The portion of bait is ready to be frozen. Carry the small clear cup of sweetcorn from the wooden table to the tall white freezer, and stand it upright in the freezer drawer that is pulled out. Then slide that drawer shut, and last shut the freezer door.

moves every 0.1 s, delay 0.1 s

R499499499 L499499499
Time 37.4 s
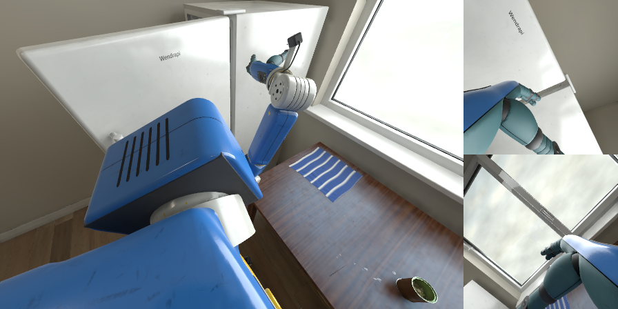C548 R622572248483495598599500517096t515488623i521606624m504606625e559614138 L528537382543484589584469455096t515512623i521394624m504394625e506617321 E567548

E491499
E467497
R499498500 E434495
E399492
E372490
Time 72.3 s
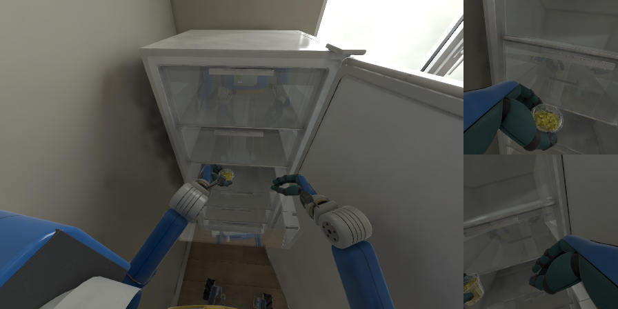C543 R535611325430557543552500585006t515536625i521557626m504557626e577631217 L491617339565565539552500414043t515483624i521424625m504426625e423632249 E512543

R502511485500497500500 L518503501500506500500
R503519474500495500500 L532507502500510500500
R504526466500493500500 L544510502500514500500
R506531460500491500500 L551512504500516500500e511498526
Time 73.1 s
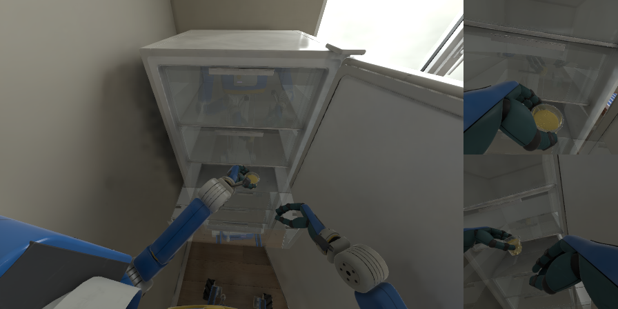C543 R538630302424558530536500593006t515536625i521557626m504557626e590617184 L521625341574566516521500402043t515483624i521424625m504426625e431630266 E512543

R497537462499490498500 L549515504500520499500e512490534
R489538468499489497500 L541515504500521499500e506487534
R482537476499490495500 L532515503500521500500e501484533
R475535485499490493500 L521515502500520500500e494482533
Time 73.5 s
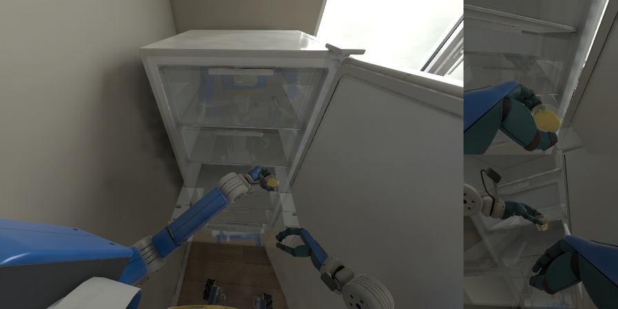C543 R536645288422560519523499597006t515536625i521557626m504557626e597608178 L540632342575566495494500400043t515483624i521424625m504426625e434626279 E512543

R470532491498491493500 L512514501500521500500e489480533
R467528498498492492500 L502514500500521499500e484478531
R466524501499494493500 L497513500500521499500
R472518504500495494500 L494514499500520500500
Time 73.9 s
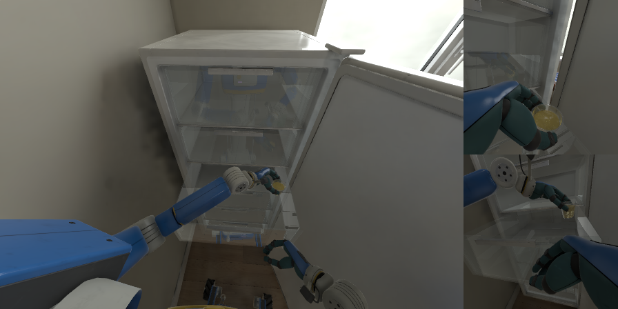C543 R525658284427568509512500599006t515536625i521557626m504557626e590616182 L545638342571566475466500406043t515483624i521424625m504426625e429618291 E512543

R481512502499497495500 L493514499500520500500
R490506501499498497500 L494514499500521500500
L495515500499521500500
L496522499499520500500
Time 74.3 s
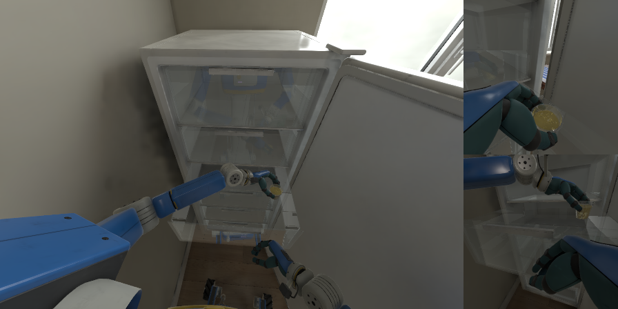C543 R519663285431572505508500600006t515536625i521557626m504557626e587619184 L543644341561566456442500419043t515483624i521424625m504426625e429609300 E512543

R500498499 L497531498500518500500
L498540497500513499500
L499547497501507499500
L499550498
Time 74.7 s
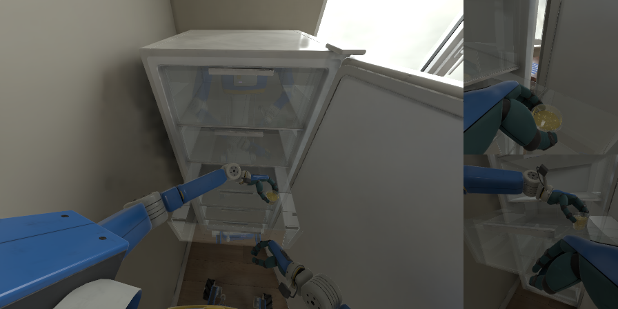C543 R518663285431572505508500600006t515536625i521557626m504557626e587619184 L541658340551565444426500433043t515483624i521424625m504426625e438612299 E512543

L499547499
L499542499500500501500
L499537499
L500528499
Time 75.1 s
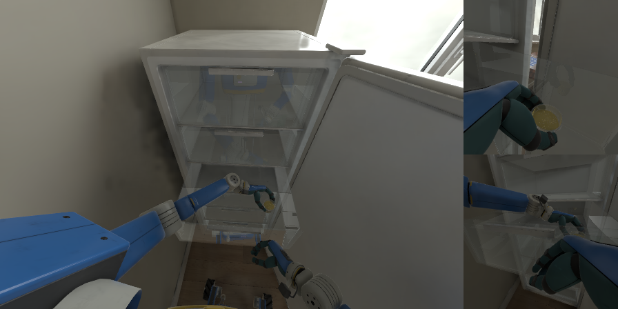C543 R518663285431572505508500600006t515536625i521557626m504557626e587619184 L541676340550565443425500434043t515483624i521424625m504426625e449615296 E512543

L500520499
L499510499
L499502500
hold
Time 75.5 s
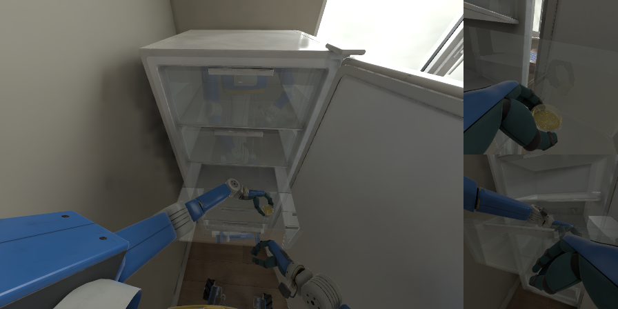C543 R518663285431572505508500600006t515536625i521557626m504557626e586619184 L541684340550565443425500434043t515483624i521424625m504426625e454615295 E512543

hold
hold
hold
hold
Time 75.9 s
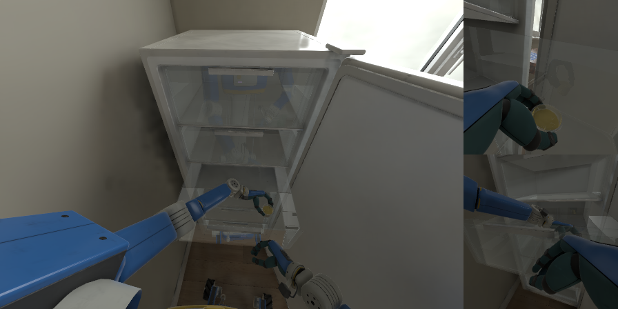C543 R518663285431572505508500600006t515536625i521557626m504557626e586619184 L541684340550566443425500434043t515483624i521424625m504426625e454615295 E512543

L498498499
hold
hold
hold
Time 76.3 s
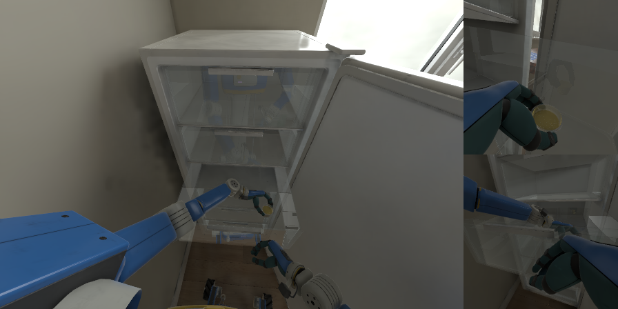C543 R518663285431572505508500600006t515536625i521557626m504557626e586619184 L541684340550566443425499434043t515483624i521424625m504426625e454615295 E512543

R499499500
hold
hold
R499499499
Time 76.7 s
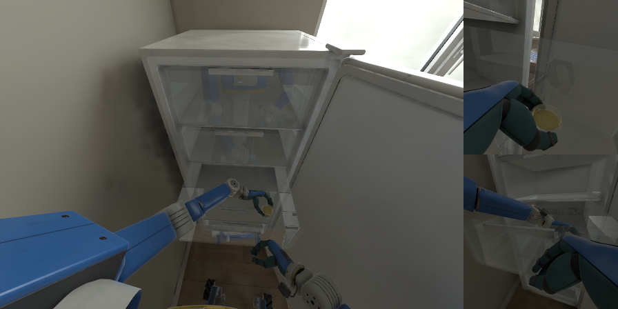C543 R518663285431572505508500600006t515536625i521557626m504557626e586619184 L541684340550566443425499434043t515483624i521424625m504426625e454615295 E512543

L499500499
L499502499
L500504499
L500504499
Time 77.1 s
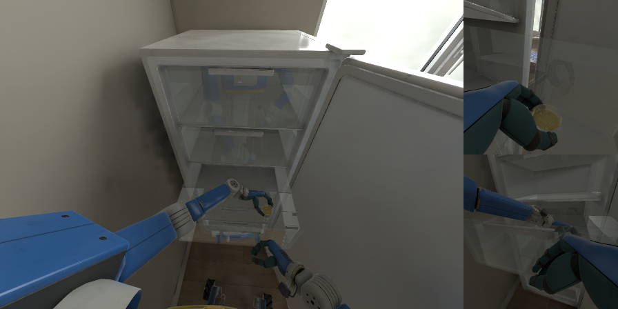C543 R518663285431572505508500600006t515536625i521557626m504557626e586619184 L541685340550566443425500434043t515483624i521424625m504426625e456614295 E512543

L499504499
L499504499
L499504499
L499498499
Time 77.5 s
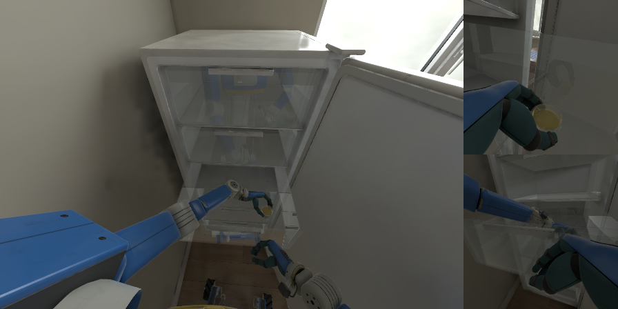C543 R518663285431572505508500600006t515536625i521557626m504557626e586619184 L541687340550565443425500434043t516483624i521425625m504426625e459614296 E512543

hold
hold
hold
hold
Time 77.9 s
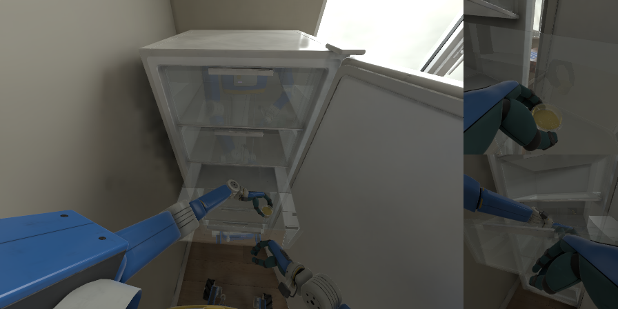C543 R518663285431572505508500600006t515536625i521557626m504557626e586619184 L541686340550566443425499434042t515483624i521425625m504426625e457614295 E512543

hold
L499499499
L499500499
hold
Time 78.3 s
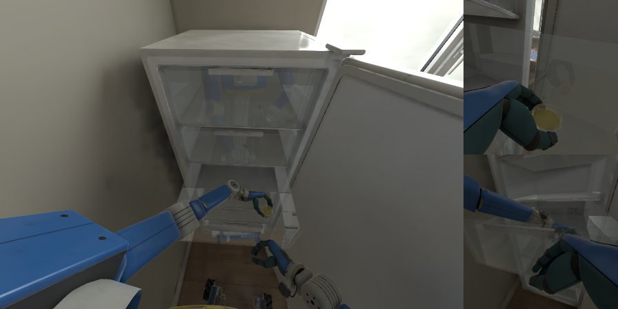C543 R518663285431572505508500600006t515536625i521557626m504557626e586619184 L541687340550566443425500434042t515483624i521425625m504426625e458614295 E512543

hold
hold
hold
hold
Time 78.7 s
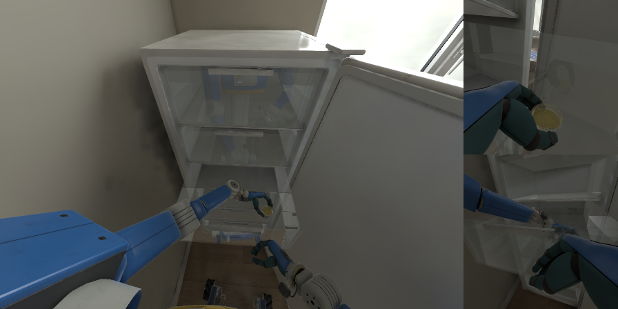C543 R518663285431572505508500600006t515536625i521557626m504557626e586619184 L541687340550566443425500434042t516483624i521425625m504426625e458614296 E512543

hold
hold
hold
hold
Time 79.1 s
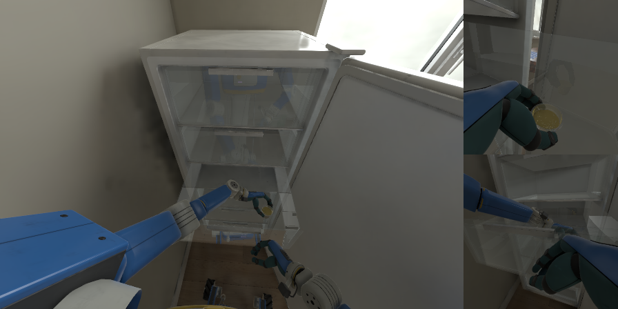C543 R518663285431572505508500600006t515536625i521557626m504557626e586619184 L541687340550566443425500434042t516483624i521425625m504426625e458614296 E512543

hold
Lt500496500i500503500m500502500
Lt500499500i500501500m500501500
Lt500502500i500498500m500498500
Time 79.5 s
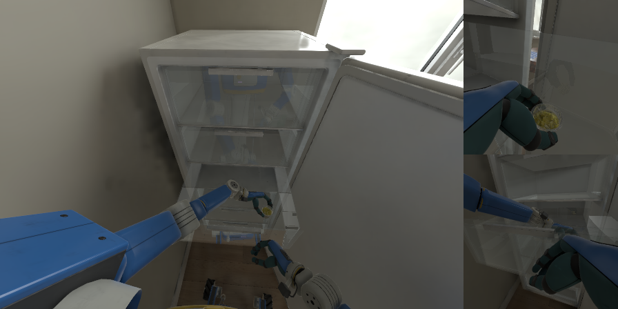C543 R518663285431572505508500600006t515536625i521557626m504557626e586619184 L541687340550566443425500434043t516483624i521424625m504426625e458614296 E512543

Lt500504500i500496500m500496500
Lt500509500i500491500m500489500
Lt500514500i500485500m500483500
Li500488500m500487500
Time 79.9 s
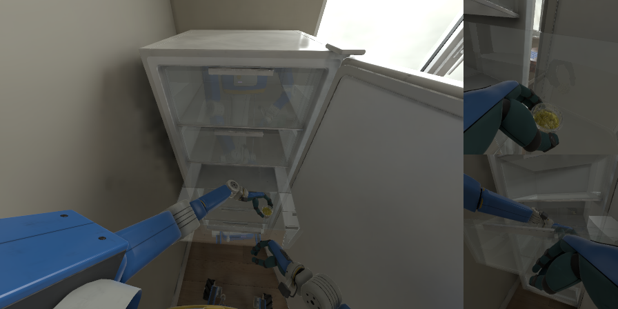C543 R518663285431572505508500600006t515536625i521557626m504557626e586619184 L541687340550566443425499434057t516489624i521417625m504418625e458614295 E512543

hold
hold
Lt499500500
L500494500
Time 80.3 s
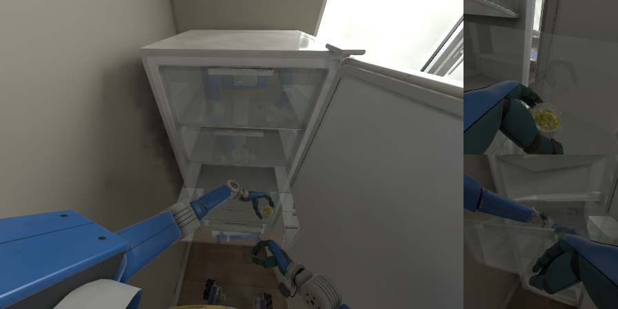C543 R518663285431572505508500600006t515536625i521557626m504557626e586619184 L541687340550566443425500434076t516499624i521408625m504409625e458614295 E512543

L499486500
L499477499
L498471498
L499464498
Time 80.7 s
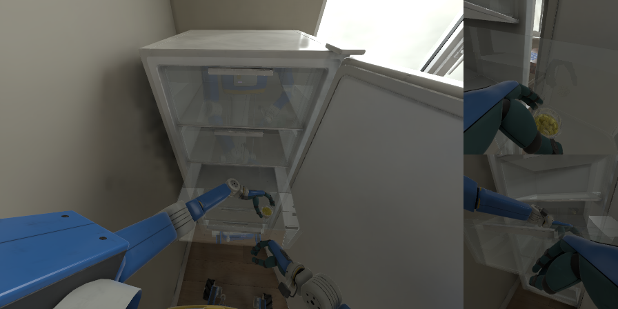C543 R518663285431572505508500600006t515536625i521557626m504557626e586619184 L541681340550566444425499434075t515498624i521408625m504408625e450615295 E512543

L499457499
L500451500500498499500
L501451500499494497500e469494505
L502457499498489496500
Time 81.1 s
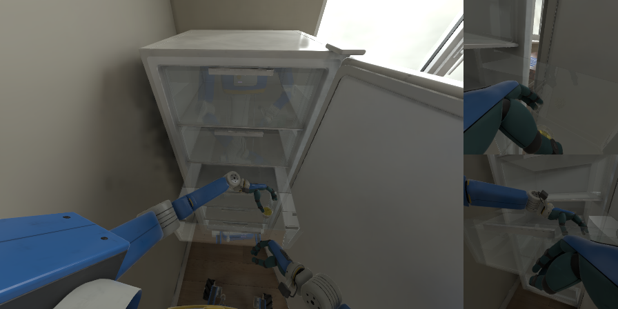C543 R518663285431572505508500600006t515536625i521557626m504557626e586619184 L541665340551566445427500432075t515498624i521408625m504408625e438614297 E512543

L503467499497484495500
L503476499497482494500
L504480499497481494500
L505480498497481494500
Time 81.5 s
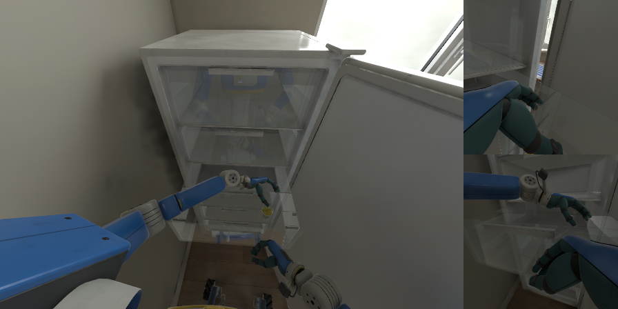C543 R518663285431572505508500600006t515536625i521557626m504557626e587619184 L543653341566560455442502418075t515498624i521408625m504408625e430615294 E512543

L505480498497481494500
L502481497497481494500
L497482497497480494500
L489484496497480495500
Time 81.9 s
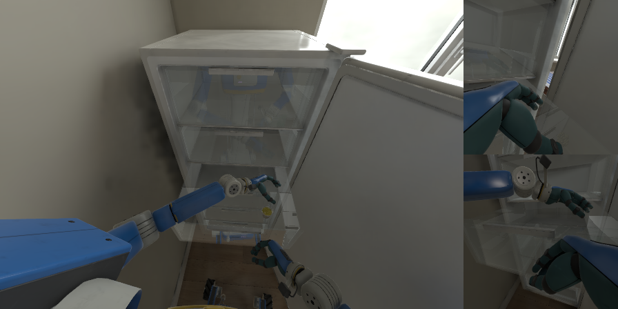C543 R518663285431572505508500600006t515536625i521557626m504557626e587619184 L545645341580553471465502406075t515498624i521408625m504408625e429622283 E512543

L479486494498479497500
R500499502 L467488492499479499500
R500499508 L455491490499480500500
R500499514 L447493489499481501500
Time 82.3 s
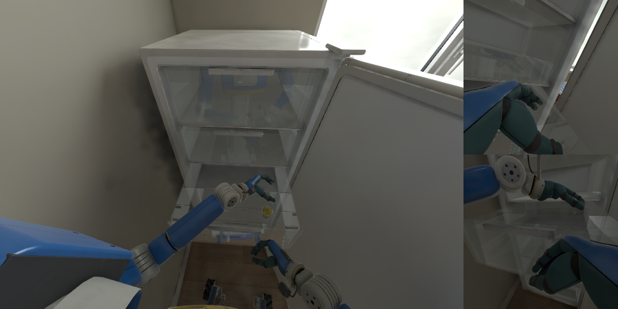C543 R518663286431572505508500600006t515536625i521557626m504557626e586620186 L536640340587550494493500400075t515498624i521408625m504408625e431632260 E512543

R500498517 L443495487499482502500
R500499518 L442496487500483502500
R500499518500501500500 L442496486500483502500
R501498523501502501500 L443496486500483502500
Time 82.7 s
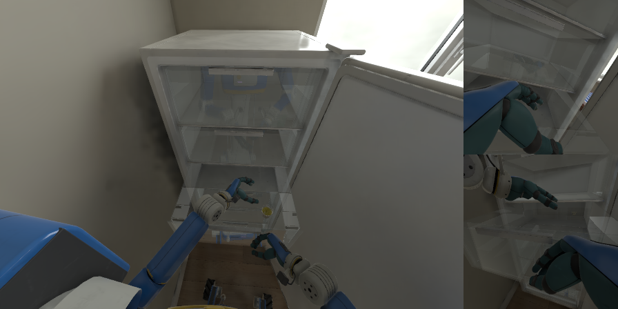C543 R519663292431572505508500600004t515536625i521557626m504553624e586623192 L514638336585551514517499401075t515498624i521408625m504408625e427633238 E512543

R502499533501504502500 L444497487499484502500e492493453
R503499545501505502500m500507502 L443498489499484502500e486490459
R503499553500507502500m499509502 L444498491499484502500e484487463
R504499557500507503500m499510503 L443498491499483502500e491487461
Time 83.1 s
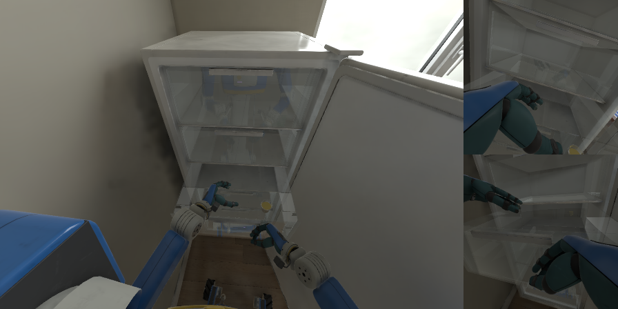C543 R519663306429570510514500599003t515536625i521557626m505551624e582628202 L491637332578554533539499408075t515498624i521408625m504408625e423630222 E512543

R504499557500507503500m499511503 L445497490499483502500e499487461
R505500557501507503500m499511503 L446497489499483503500e502487462
R506500557501508503500m499511503 L450497490500484502500e494486470
R506500557501508503500m499511502 L458498492500487502500e492487477
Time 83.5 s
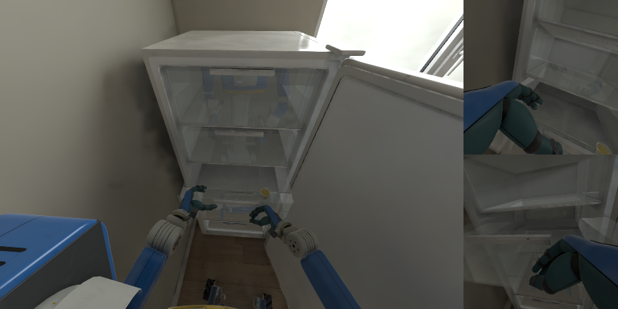C543 R520663326428567517523500597005t515536625i521557626m504555625e576632218 L469636328567556549559500419075t515498624i521408625m504408625e422625207 E512543

R505499557501507503500 L469498495500490501500e496491484
R505499558501507503500 L480499498499494501500e502495490
R506499558501507503500e492495548 Le503499495
R506500555501507502500e498491547 L499500501
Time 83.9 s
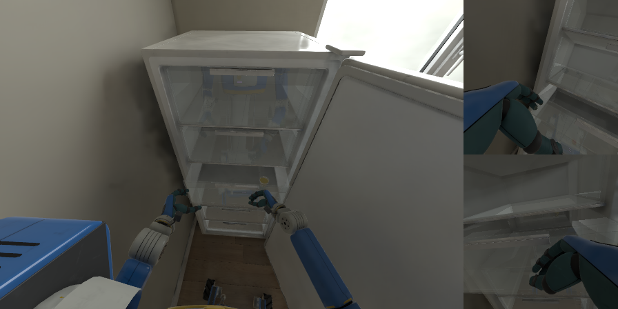C543 R521663347427563526533500594006t515536625i521557626m504557625e571632234 L457636326560557556568500427075t515498624i521408625m504408625e421622203 E512543

R506500549501506502500e503488544
R505499540501505502500m500508502e504488537
R505499529
R504499519500502501500m500507502
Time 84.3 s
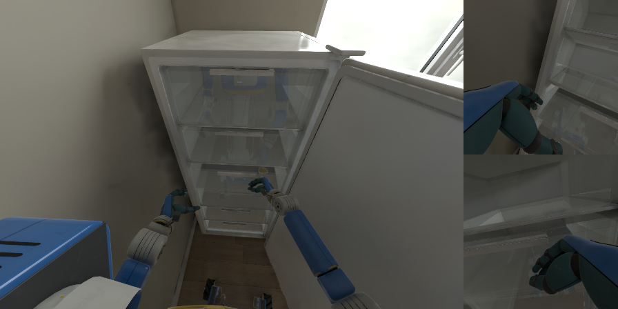C543 R522663363428561532540500592007t515536625i521557626m504558625e571628247 L457636326560557556568500427075t515498624i521408625m504408625e421622202 E512543

hold
Rm500506502
Rm500505501
hold
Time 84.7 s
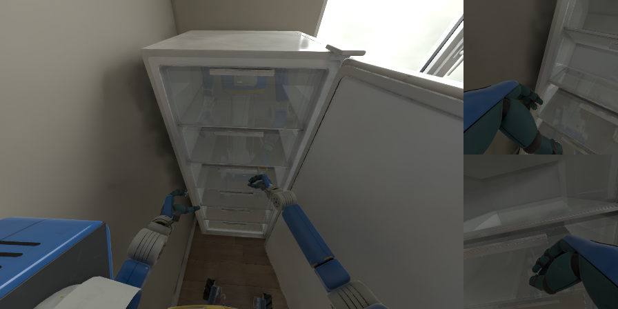C543 R522663366428561533542500591007t515536625i521557626m504559626e570628249 L457636326560557556568500427075t515498624i521408625m504408625e421622202 E512543

hold
Rm500505501
Rm499504501
L502500501
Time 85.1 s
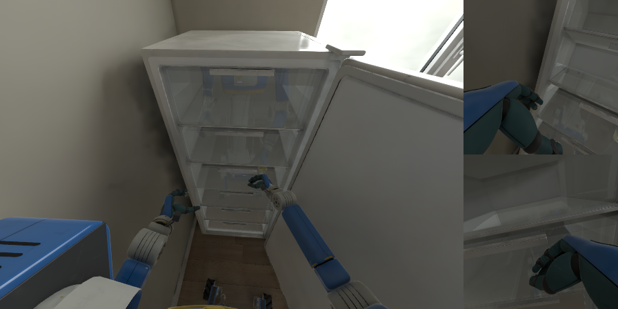C543 R522663367428561533542500591007t515536625i521557626m504558626e570628249 L457636326560557556568500427075t515498624i521408625m504408625e421622202 E512543

L503500501
Rm500504501
hold
hold
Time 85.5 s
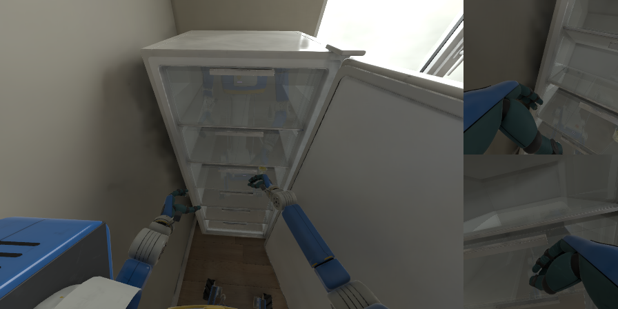C543 R522663367428561533542500591006t515536625i521557626m504557626e570628249 L458636326560557556568500427075t515498624i521408625m504408625e422622202 E512543

R503499502
R503499504
R503499505
R503499507
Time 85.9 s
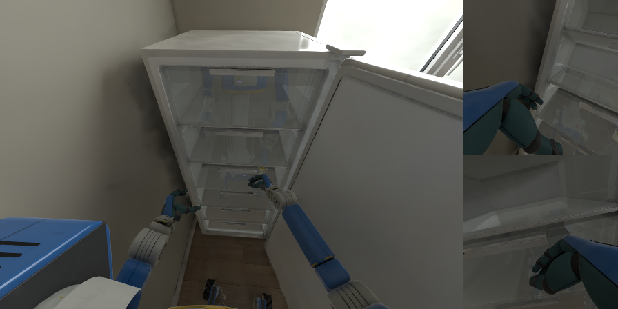C543 R522663367428561533542500591006t515536625i521557626m504556625e570628250 L458636326560557556568500427075t515498624i521408625m504408625e422622203 E512543

R502499507
R502499508
R502499507
R502499507m500507501
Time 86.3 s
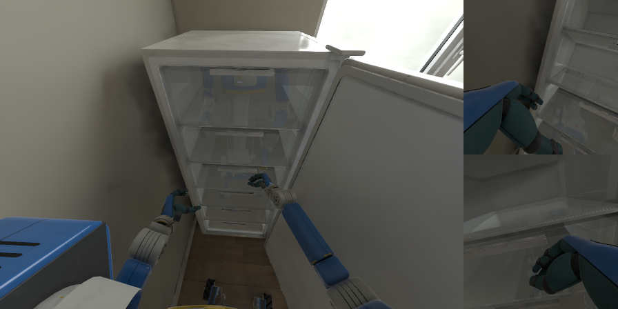C543 R522663369428561533542500591005t515536625i521557626m504556625e570627251 L458636326560557556568500427075t515498624i521408625m504408625e422622203 E512543

R502499507
R502499507
R502499507
R501500500500500500500
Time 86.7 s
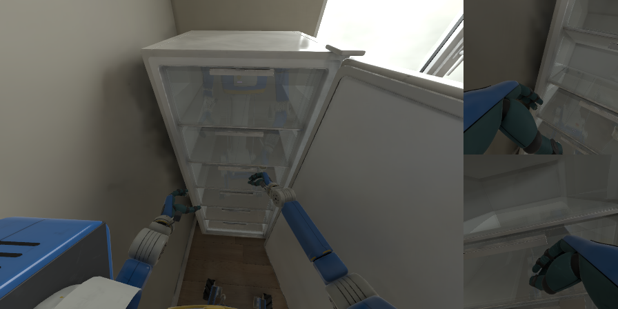C543 R523663370428561533542500591005t515536625i521557626m504555624e570626253 L458636326560557556568500427075t515498624i521408625m504408625e422622203 E512543

R501499500500499500500m500509503
Rm500509503
hold
Rm499506502
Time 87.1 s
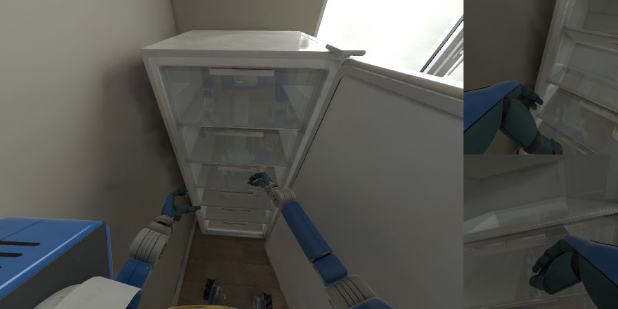C543 R523663370428561534542500591007t515536625i521557626m504559626e569627252 L457636326560557556568500427075t515498624i521408625m504408625e422622202 E512543

R501499502m499505501
R501497498m500504501
R501491484m500503500
R501482469
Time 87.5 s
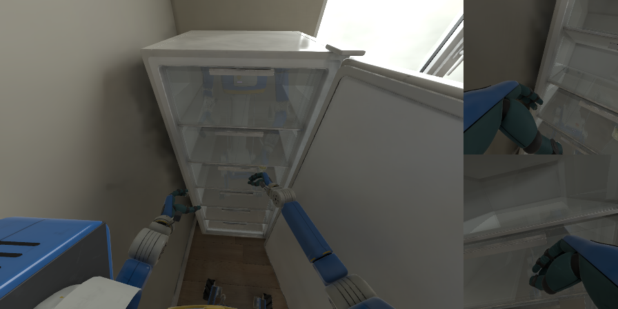C543 R523663369428561533542500591008t515536625i521557626m504561627e570627249 L458636326560558556568500427075t515498624i521408625m504408625e422622202 E512543

R502473457500500500500m500497499
R504466455501501501500m500495499
R507461457501502501500
R509458462500502501500
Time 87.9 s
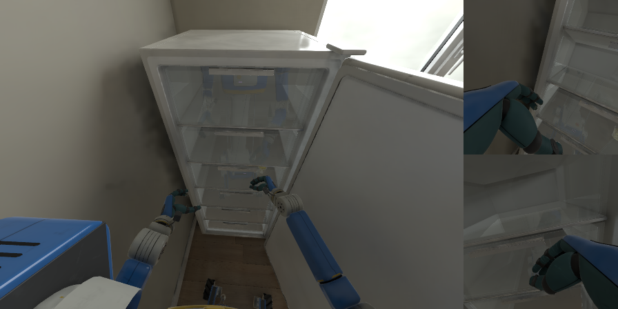C543 R523652353428560534543500590007t515536625i521557626m504559626e571632233 L457636326560557556568500427075t515498624i521408625m504408625e421622202 E512543

R511456467500503501500
R512454469500503501500
R512453469501503501500
R512453469501503501500e508499482
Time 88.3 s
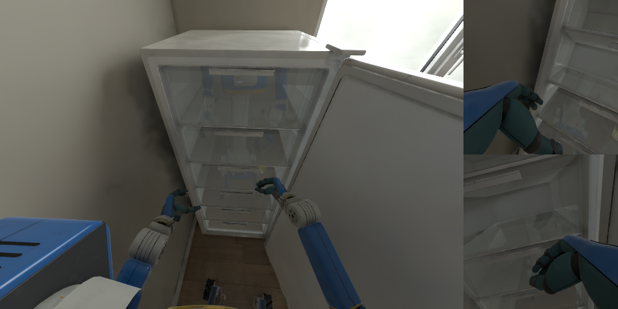C543 R528635340429560537547500588006t515536625i521557626m504557626e572633222 L457636326560558556568500427075t515498624i521408625m504408625e421622202 E512543

R512454468501503502500e508498484
R512455470501503502500e507498488
R511459472500503501500
R509465477500503501500
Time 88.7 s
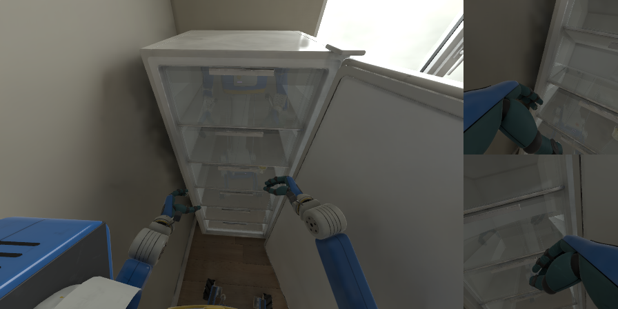C543 R533618329430558541551500586006t515536625i521557626m504557626e574632217 L457636326560558556568500427075t515498624i521408625m504408625e421622202 E512543

R505479486
hold
hold
hold
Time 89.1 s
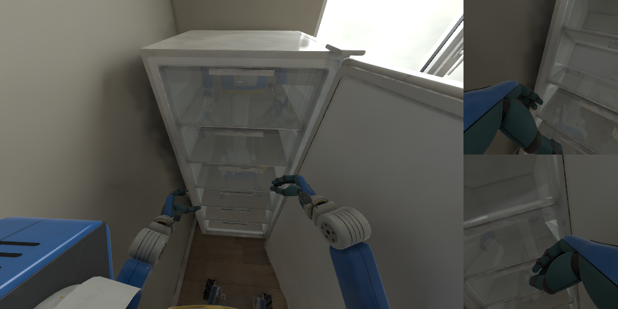C543 R534611324430557543552500585006t515536625i521557626m504557626e575632217 L457636326560558556568500427075t515498624i521408625m504408625e421622202 E512543

hold
hold
B497500500
B488498500
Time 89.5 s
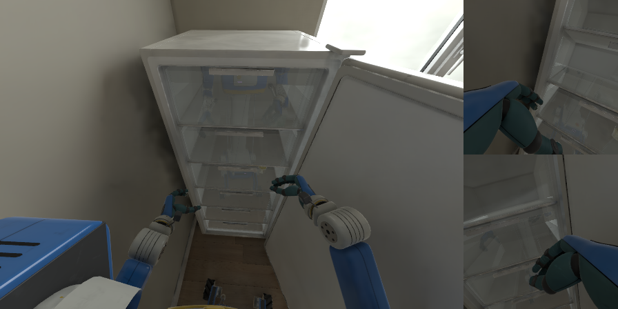C543 R534611324430557543552500585006t515536625i521557626m504557626e575632217 L457636326560558556568500427075t515498624i521408625m504408625e421622202 E512543

B476497500
B464495500
B454494500
B445492500
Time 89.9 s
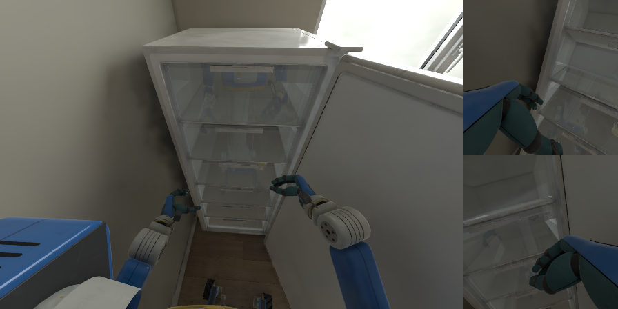C543 R534611324430558542552501585006t515536625i521557626m504557626e575632212 L457636325560558555568500427075t515498624i521408625m504408625e421622198 E512543

B437491499
B433491499
B432491500
B431491500
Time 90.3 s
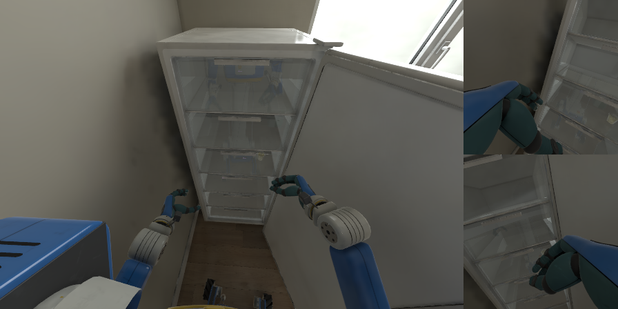C543 R534611324430557543552500585006t515536625i521557626m504557626e574632213 L457636326560558556568500427075t515498624i521408625m504408625e421622199 E512543

B432491500
B438492499
B445493499
B454494500
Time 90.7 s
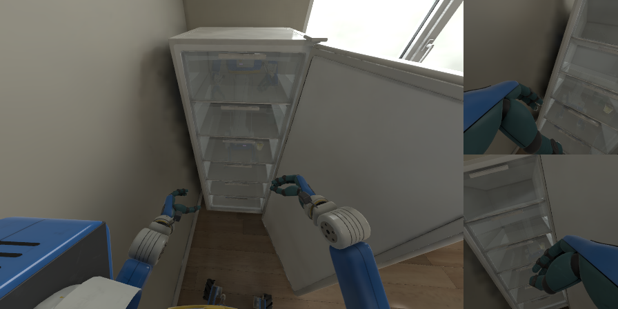C543 R534610325430557543552500585006t515536625i521557626m504557626e575632216 L457636327560557556568500427075t515498624i521408625m504408625e421622201 E512543

B463495500
B475496500
B488498500
hold
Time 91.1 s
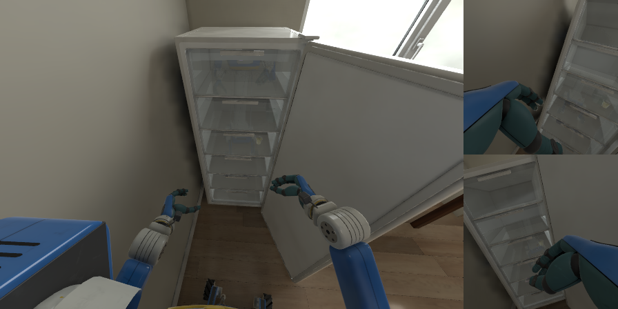C543 R534610325430557543552500585006t515536625i521557626m504557626e575632218 L457636327560557556568501427075t515498624i521408625m504408625e421622203 E512543

hold
hold
hold
hold
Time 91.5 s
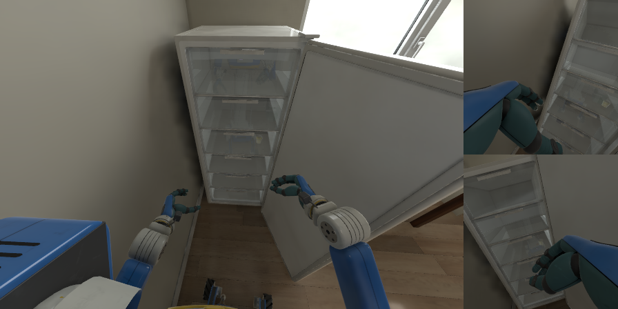C543 R534611324430557543552501585006t515536625i521557626m504557626e575632216 L457636326560558556568500427075t515498624i521408625m504408625e421622201 E512543

hold
hold
hold
hold
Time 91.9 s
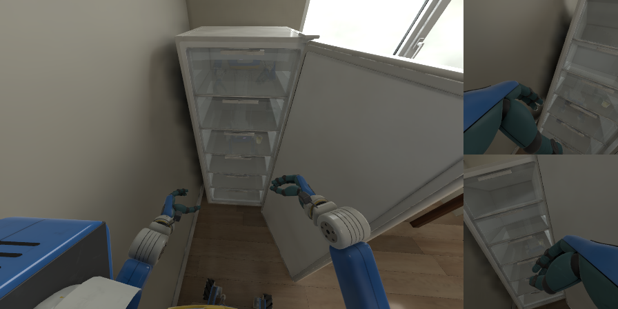C543 R534611324430557543552500585006t515536625i521557626m504557626e575632217 L457636326560558556568500427075t515498624i521408625m504408625e421622202 E512543

hold
R509498490500498500500
R519499480500495500500
R533499468500491500500
